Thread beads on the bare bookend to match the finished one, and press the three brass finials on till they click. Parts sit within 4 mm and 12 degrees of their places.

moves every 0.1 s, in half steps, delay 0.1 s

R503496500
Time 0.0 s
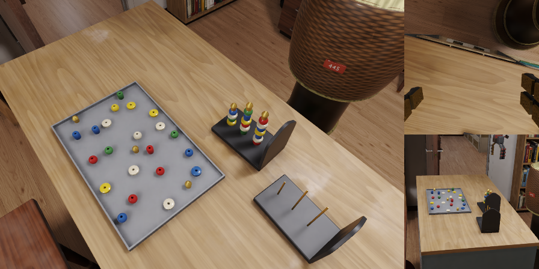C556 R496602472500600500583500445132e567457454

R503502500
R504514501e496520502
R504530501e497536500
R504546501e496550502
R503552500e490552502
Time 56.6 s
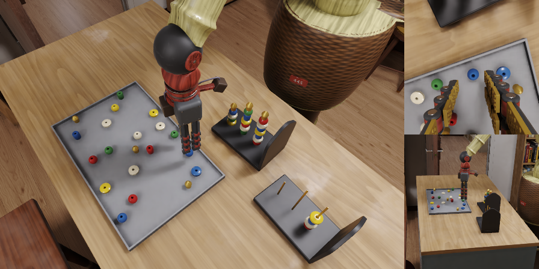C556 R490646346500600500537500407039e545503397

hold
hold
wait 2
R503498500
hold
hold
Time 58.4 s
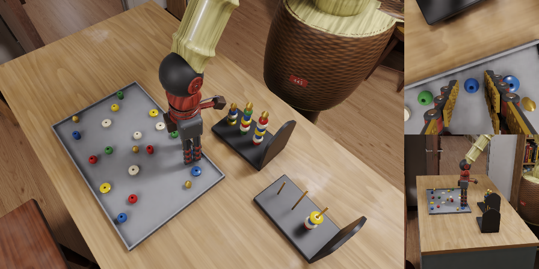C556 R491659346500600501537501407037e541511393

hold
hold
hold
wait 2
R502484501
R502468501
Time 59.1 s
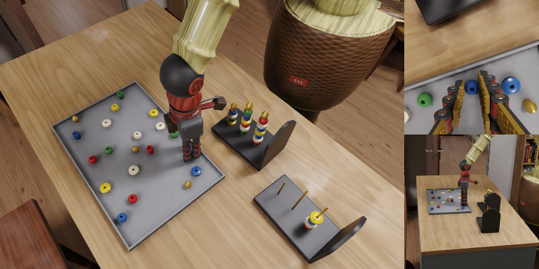C556 R491660346500600501537501407021e541511393

R504444498500496500500
R508428496500488500500
R519422487500478500500
R532428480500468500500
R543440471501462498500
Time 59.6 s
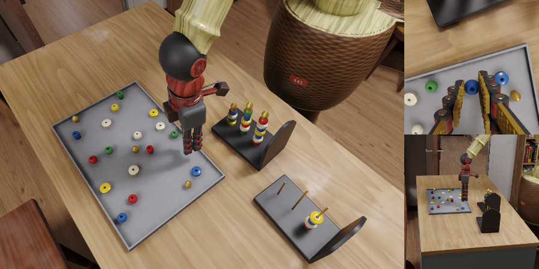C556 R492647345500600500544500410021e546503396

R547450469501460498500
R548460467501460498500
R548466467498462499500
R548470467498462499500
R548472470498462499500
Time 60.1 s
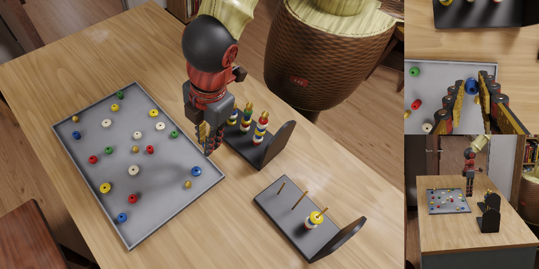C556 R504635336500600501572501431021e556496396

R547474472500462500500
R546474470500460500500
R546476470501460498500
R546476470500462497500
R546476470498462499500
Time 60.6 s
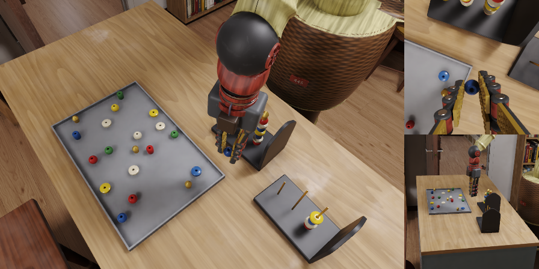C556 R516629328499600501591501459021e563493394

R544476472498462499500
R544476472498460499500
R544476472498460499500
R546476470500462500500
R546476470500462500500
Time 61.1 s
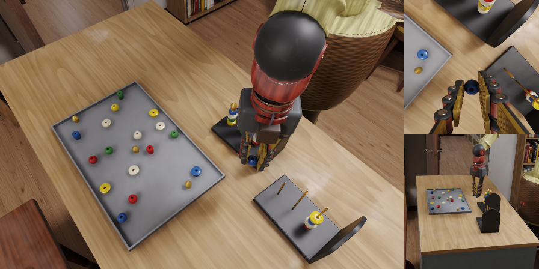C556 R527624320500600500600500493021e569490392

R547474469500462500500
R547474469500460497500
R548474470500462497500
R550474469498462499500
R554472464500462500500
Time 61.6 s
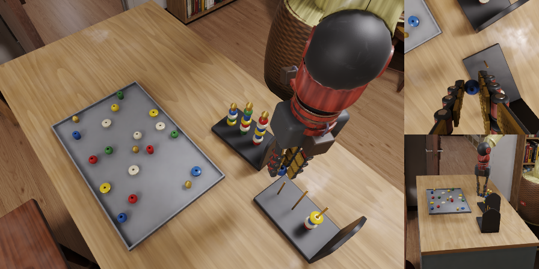C556 R540618311500600501596500527021e576489390

R556470464500462500500
R558474462498462499500
R556478464498466499500
R552486466498478499500
R546498470
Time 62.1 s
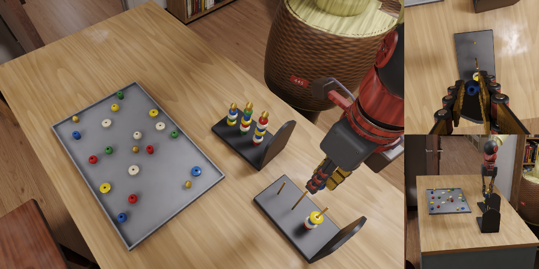C556 R554612301499600500582500557021e582489387

R531510482
R514514493
R503508500
R500500503500500500500
hold
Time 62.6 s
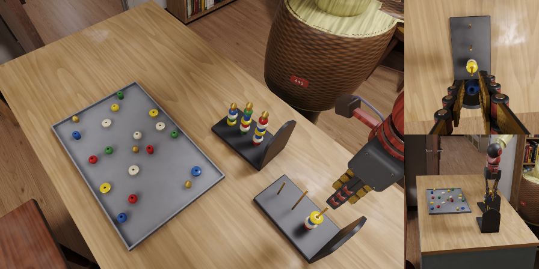C556 R561615296500600500580500560021e585491384

R500496503
hold
hold
hold
R498496506
hold
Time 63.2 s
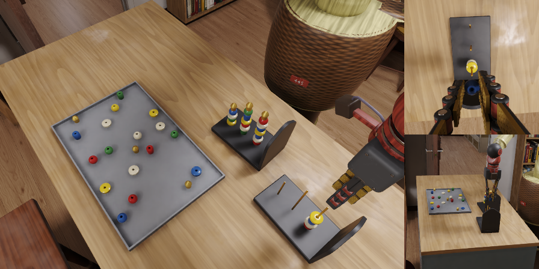C556 R561615296500600500580500560021e585491383

hold
hold
R499508502
R499522502
R500540503
R500546503
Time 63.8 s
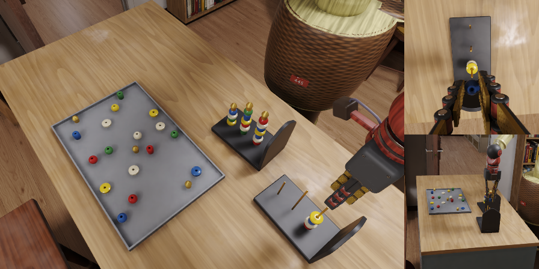C556 R561617296500600500580500560021e585492383

R500540503
R500528503
R499526504
R499534504
R499548504
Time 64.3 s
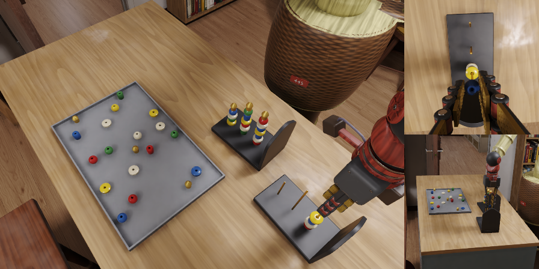C556 R561627296500600500580500560021e584496379

R500556503498500499518
R499550504
R500532503
R500512503
hold
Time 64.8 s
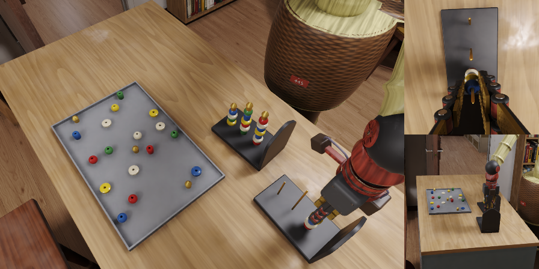C556 R561639296500600500580500560021e582502374

hold
hold
hold
hold
hold
R499484504
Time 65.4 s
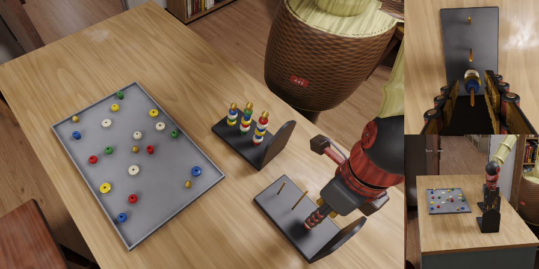C556 R561640296500600500580500560039e582502374

R499468504
R500442503
R499424504
R496408502
R489410507
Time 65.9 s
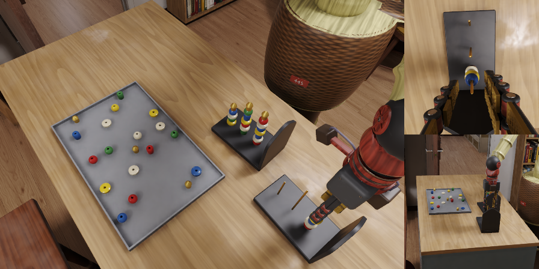C556 R561630296500600499580500560039e583497378

R468426513
R444448521502500501504
R417478530
R402500536
R394516539
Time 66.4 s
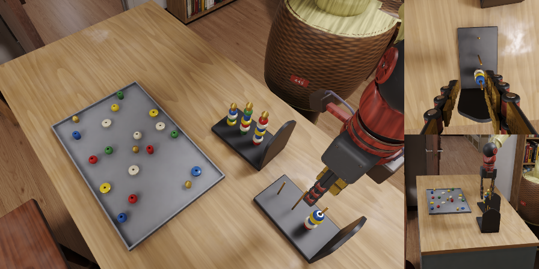C556 R550615300499600500580501560039e580491385

R395522538500500500500
R397526539
R397526539
R397526539
R395526538
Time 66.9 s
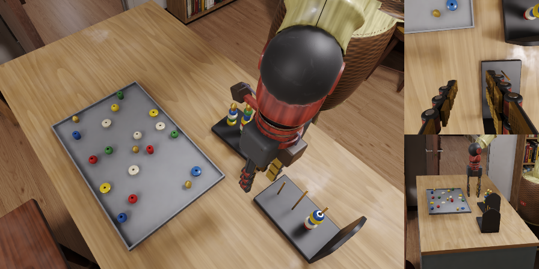C556 R524621309500600500580500560043e567495386

R395526538
R395526538
R397526539
R395526538
R395526538
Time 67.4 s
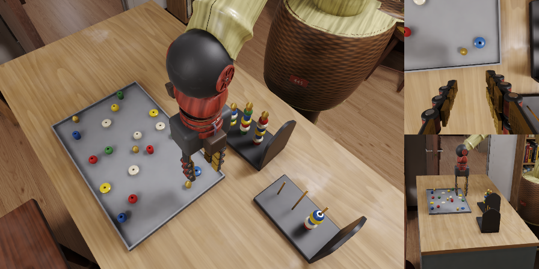C556 R497629318500600500580500560043e552502387

R397526539
R397528539
R398528537
R405528535
R416530532
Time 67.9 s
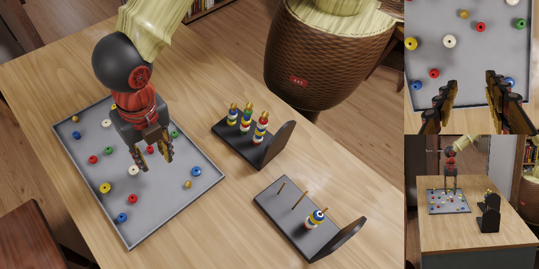C556 R470636327500600500580500560043e537513389

R434534523499500502500
R455536517
R475530511
R491520505
R502508501
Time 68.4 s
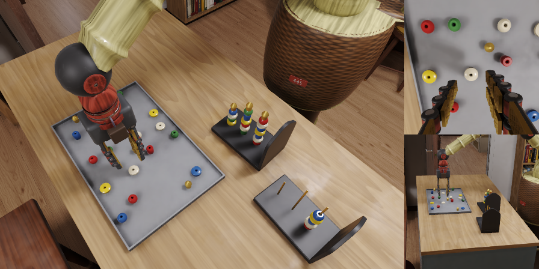C556 R454646333501600500580499560043e526525390

R503500500
hold
hold
hold
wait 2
R507496498
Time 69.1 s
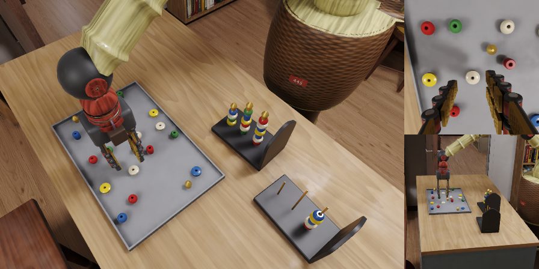C556 R454647333500600500580500560043e526526390

R508494499
hold
hold
hold
R503510500
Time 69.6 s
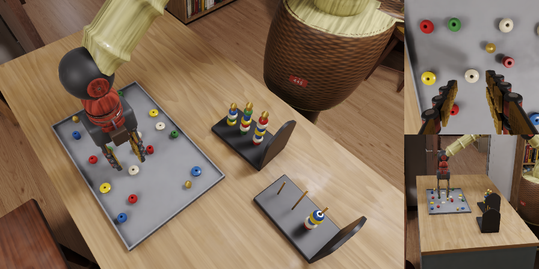C556 R454647333500600500580500560043e527525390

R504526501
R504546501
R504552501500500500479
R504544501
R504528501
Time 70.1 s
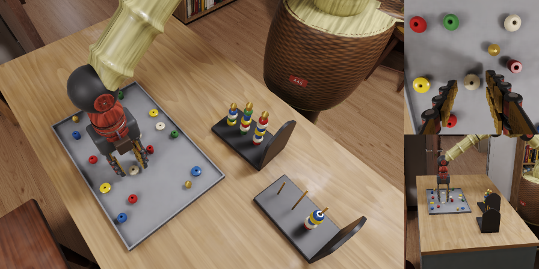C556 R454657333500600500580500560043e525531389

R504510501
hold
hold
hold
R502498501
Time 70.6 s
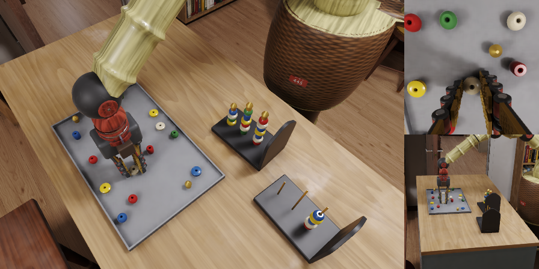C556 R455660333500600500580500560025e524533388

hold
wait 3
R503484503
R504468501
R506442499
R514424496
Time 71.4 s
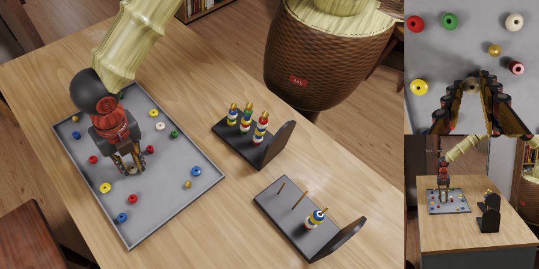C556 R454656333500600500580500560025e525531389

R535414490
R559416482
R581428474
R594440469
R601452467
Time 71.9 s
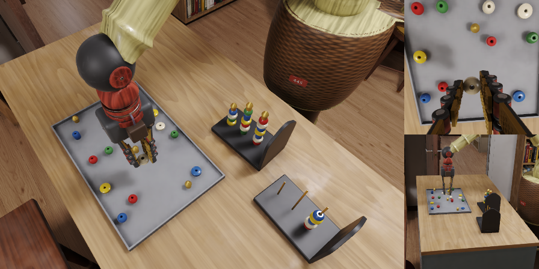C556 R467637329499600499580501560025e534516390

R604460467
R605464465
R605462465
R604462467
R605464468
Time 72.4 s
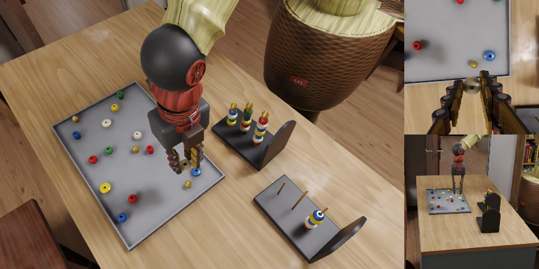C556 R493628320499600500580501560025e550503388

R605464468
R604464467
R602462465
R601462467
R602462468
